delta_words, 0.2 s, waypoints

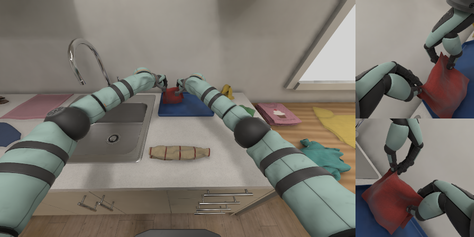R 9 357 620, -15 91 39, -29 -42 86, 0, tips 15 35 103, 18 48 106, 4 48 105. L -76 332 615, 15 91 40, -26 42 -87, 0, tips 13 -38 102, 19 -46 105, 4 -47 104. Base. Head 0 35. Camera 1364, 0 68 73, 100 0 0

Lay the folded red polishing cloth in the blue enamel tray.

R right 1 down 9 near 10 tipnear 1t502526486i499479489m500491495 L left 1 down 9 near 10 tipaway 0t504476487i497518491m500509496 B500500500
